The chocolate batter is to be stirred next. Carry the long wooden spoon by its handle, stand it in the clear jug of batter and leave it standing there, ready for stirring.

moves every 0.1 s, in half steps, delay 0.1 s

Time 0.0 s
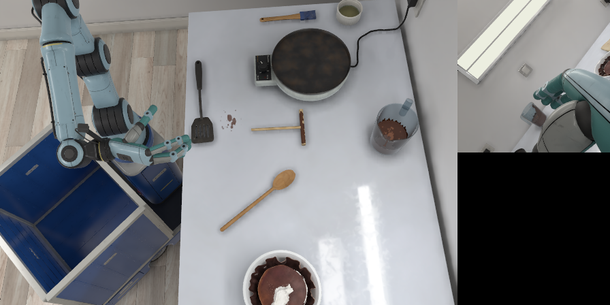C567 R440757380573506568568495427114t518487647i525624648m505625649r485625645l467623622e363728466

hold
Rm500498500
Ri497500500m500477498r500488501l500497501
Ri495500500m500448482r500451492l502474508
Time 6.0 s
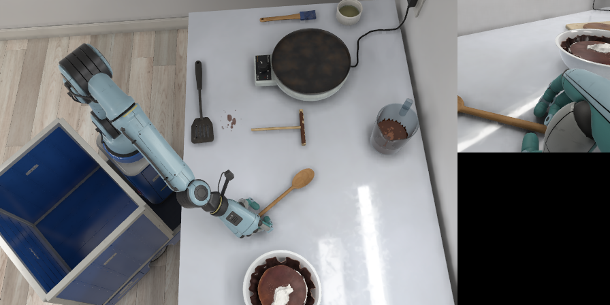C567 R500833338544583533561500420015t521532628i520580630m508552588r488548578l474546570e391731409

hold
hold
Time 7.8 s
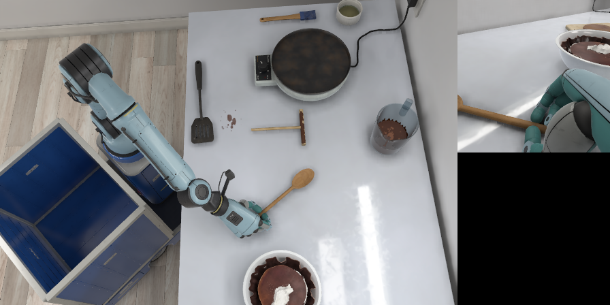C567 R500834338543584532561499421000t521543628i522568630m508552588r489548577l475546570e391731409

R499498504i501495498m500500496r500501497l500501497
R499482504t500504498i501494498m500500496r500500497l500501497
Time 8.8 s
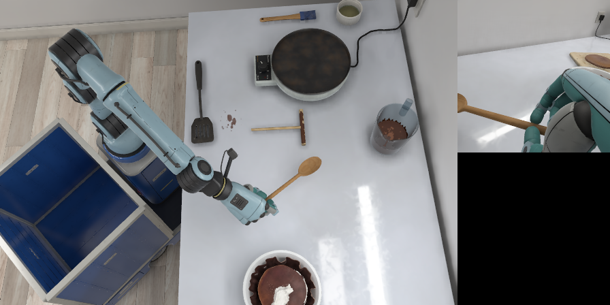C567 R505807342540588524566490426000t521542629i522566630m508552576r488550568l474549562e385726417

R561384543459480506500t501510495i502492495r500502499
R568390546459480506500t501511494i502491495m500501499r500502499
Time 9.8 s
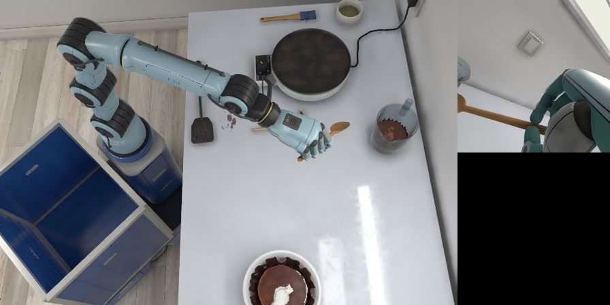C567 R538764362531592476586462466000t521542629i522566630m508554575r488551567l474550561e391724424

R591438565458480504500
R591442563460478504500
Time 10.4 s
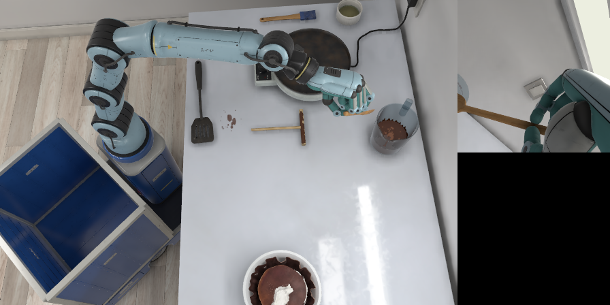C567 R562748378533579449592461499000t521542629i522566630m508554575r488551567l474550561e407728426

R582468556458480504500
R579472552458478504500
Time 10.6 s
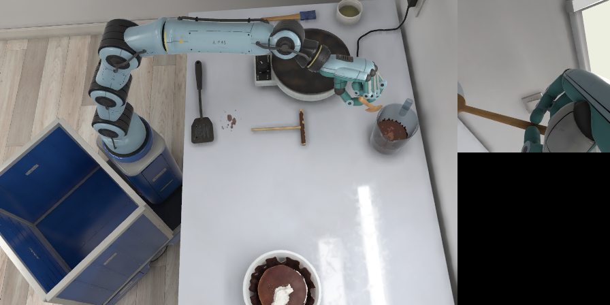C567 R570745383535573441592463509000t521542629i522566630m508554575r488551567l474550561e414731427

R575476551458478504500
R570482548458478504500
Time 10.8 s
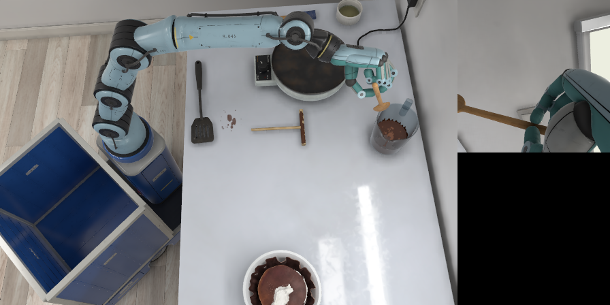C567 R577742387538565435592467520000t521542629i522566630m508554575r488551567l474550561e420733428

R566488544458480504500
R559492539458480504500
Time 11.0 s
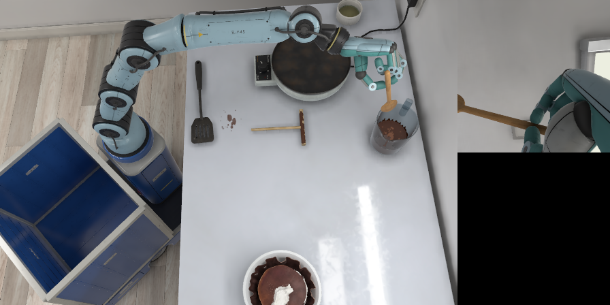C567 R583740391541557429591471530000t521542629i522567630m508554575r488551567l474550561e425735429

R552496534458478504500
R539498526468482505500
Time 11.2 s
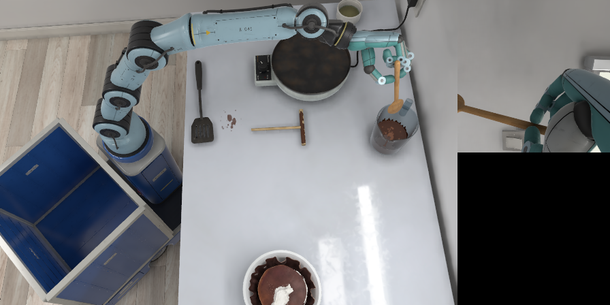C567 R589739395544549425590477538000t521542629i522567630m508554575r488551567l474550561e429738430

R521498515482490503500
hold
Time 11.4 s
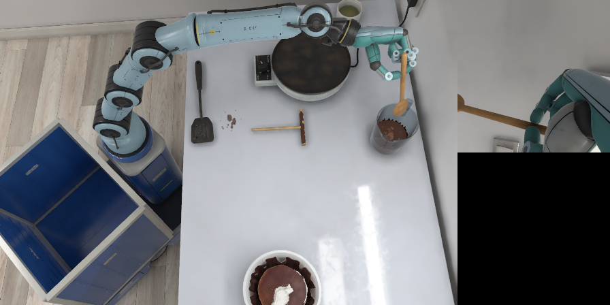C567 R592739397548542423588483545000t521542629i522567630m508554575r488551567l474550561e432739431

Rt500509495i501492496
Rt500506496i501495497r500500499l500500499
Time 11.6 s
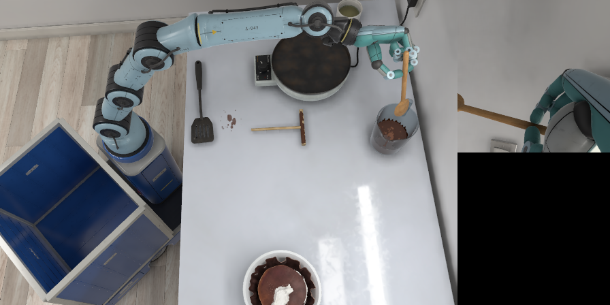C567 R593739397548541423587484546000t521542629i522567630m508554575r488551567l474550561e433740431

Rt500505497i501496498
R500516500498500500500r499500500l501500500
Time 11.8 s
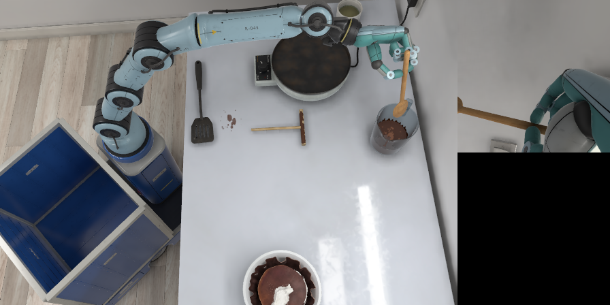C567 R593739397548541423587483546000t521542628i522567631m508554575r488551566l474550560e433740431

R504538501494500503500m500500501r500500501
R509568507491500505500
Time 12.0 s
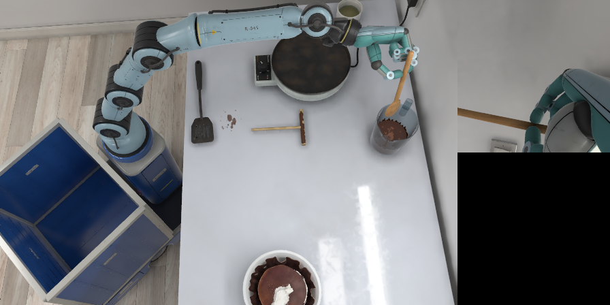C567 R593740397548541422587484546000t520542628i522567631m508554575r488551566l474550560e432740431

R512588514489502508500
R512598522487502508500
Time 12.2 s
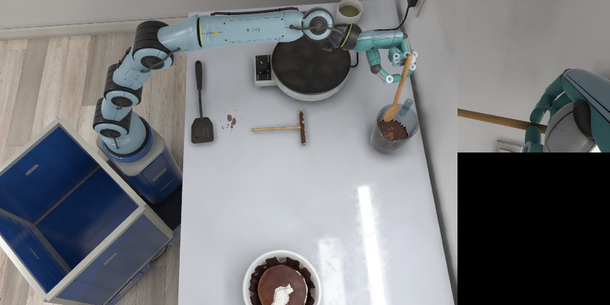C567 R594746398548539421588487546000t520542628i522567631m508554575r488551567l474550561e432740431

R511600531487502508500
R509600535487502508500
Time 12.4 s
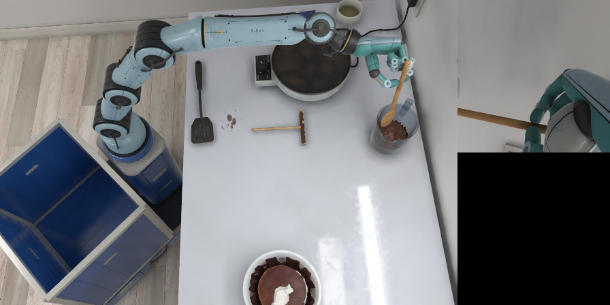C567 R595755400546537419588491546000t520542628i522567631m508554575r488551567l474550561e433741432

R509600535487502510500
R507590533489502508500e517510516
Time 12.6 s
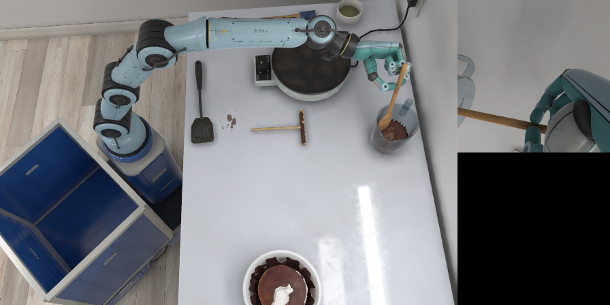C567 R595764403545535418589495546000t520542628i522567631m508554575r488551567l474550561e434742434

R504578526493502507500t501505498
R503562518495502505500
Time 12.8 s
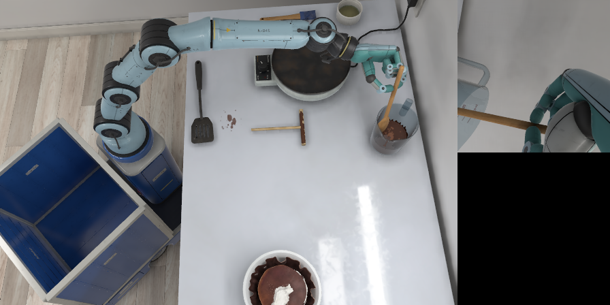C567 R596772405543533416589499545000t520542628i522567631m508554575r488551567l474550561e436743436

R500546512t501506497i501495497
R499534508t501505498
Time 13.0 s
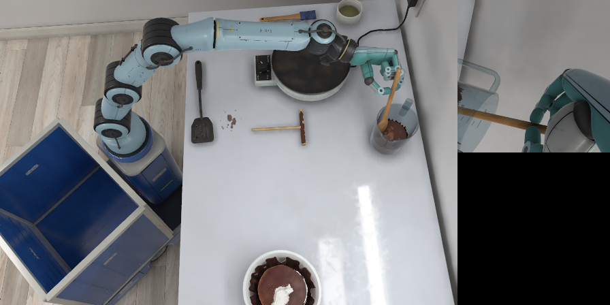C567 R596777407542533416589500545000t521542628i522567631m508554575r488551567l474550561e437744437

R498522502
R498512500i500496498
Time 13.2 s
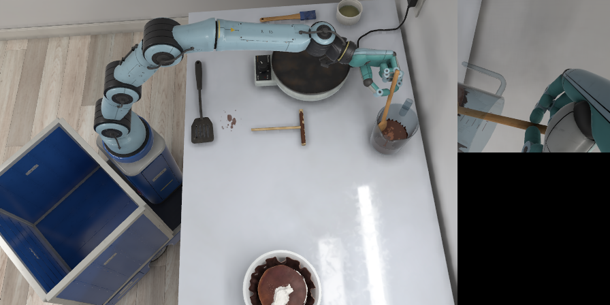C567 R596780408542532415589501545000t521542628i522567630m508554575r488551567l474550561e437744437

hold
hold
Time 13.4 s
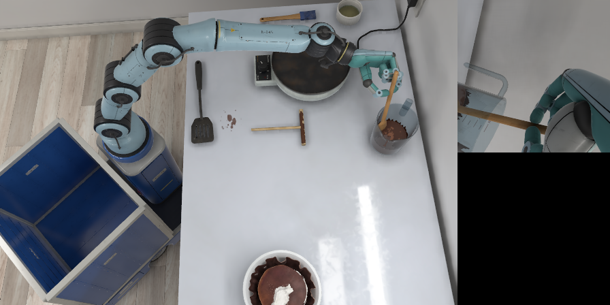C567 R596781408542532415589501545000t521542628i522567630m508554575r488551567l474550561e437744437

R500504500
Rt501506497i501495497
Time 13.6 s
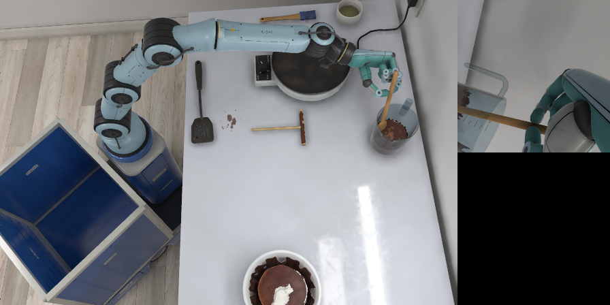C567 R596781408542533415589501545000t520542628i522567630m508554575r488551567l474550561e437744437

Rt501505497
R500502500t501503499i501498499
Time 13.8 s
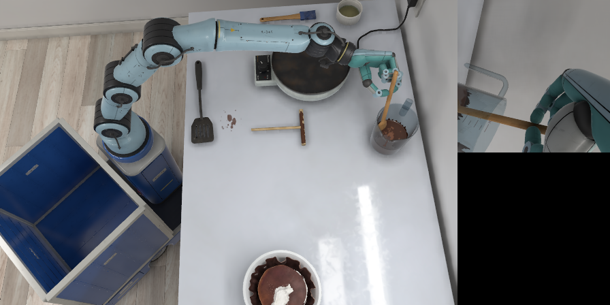C567 R596781408542533415589501545000t520542628i522567630m508554575r488551567l474550561e437744437

Rt500500501i500500501
R498502502t500499500i500501500
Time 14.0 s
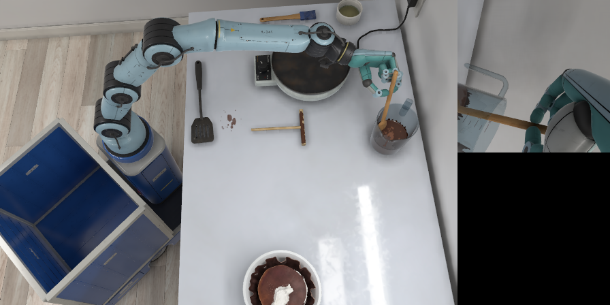C567 R596781408542533415589501545000t520542628i522567630m508554575r488551567l474550561e437744437

hold
R497498505t500498500i499503500m500500501r500499501l500499501
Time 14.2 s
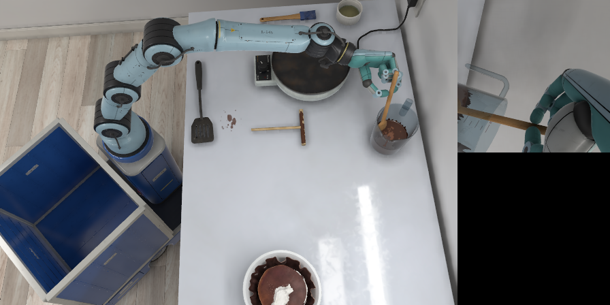C567 R596781408542533415589501545001t520542628i522567631m508554575r488551567l474550561e437744437

Rt500495500i499506500m500499506r500499502l501497503
R497498507t500492500i499509499m500500507r500496505l500499503
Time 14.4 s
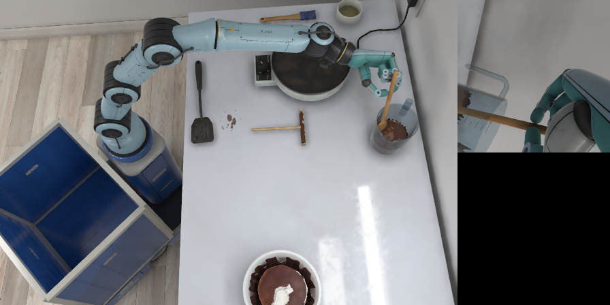C567 R596781408542533415589501545003t520541628i521569631m508554576r488550568l474549561e437744437

R494498511t500490501i499510499m500500507r500498507l501498506
R489498520t500489500i499510499m500499506r500500505
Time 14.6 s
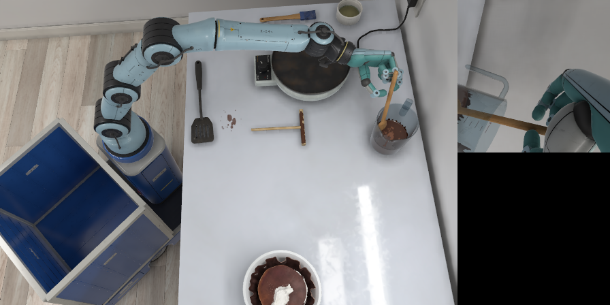C567 R595781409542533415589501545011t520535628i521575630m508553582r488548571l474548564e437744437

R484496529t499489501i499510500m500499505r500500505l500499503
R480492540t497489505i498510503l500500502
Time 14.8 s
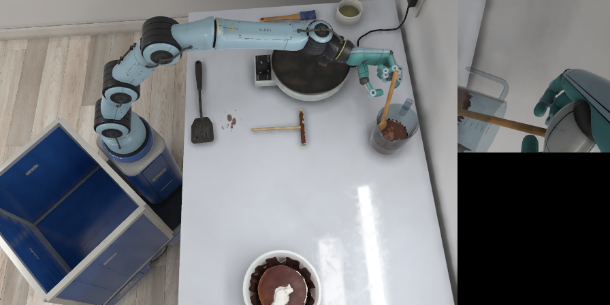C567 R594781410542533415589501545021t520528628i520582629m508552586r488548575l475547568e436744438

R475488550t496490511i498510508m500500502l500500502
R469484560t498490514i499509512r500500502
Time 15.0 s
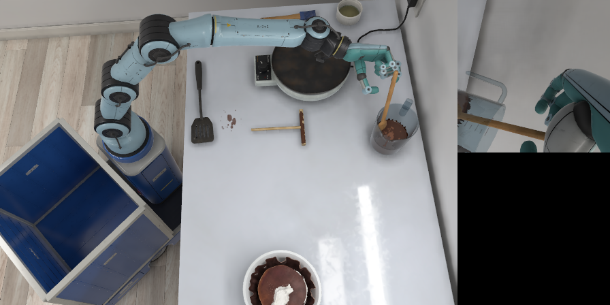C567 R593780414542533415589501545031t518521632i519589632m508552587r488548577l474547569e435743439

R462476571t501491513i500507514l500500502
R460462579t503491508i500509511
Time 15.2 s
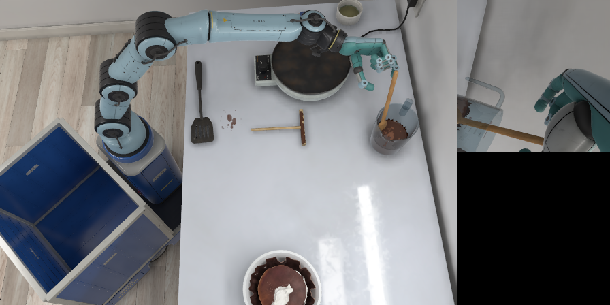C567 R590779419542532415589501545041t517514642i518595641m508552588r488548578l474547570e432742441

R458450581t502489504i500511506
R465452564t502489501i500511502
